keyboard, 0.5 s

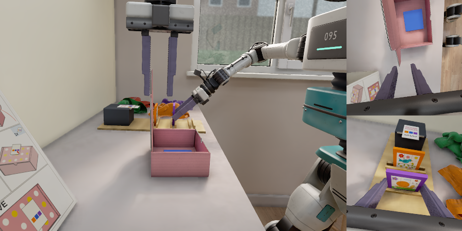R 17 225 1039, -74 67 1, 1 0 100, 87. L -30 55 501, -1 100 1, 100 1 7, 36. Camera 277, 1 21 98, 100 -3 0

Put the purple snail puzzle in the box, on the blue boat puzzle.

R> d8 r51 s46 l8 x6
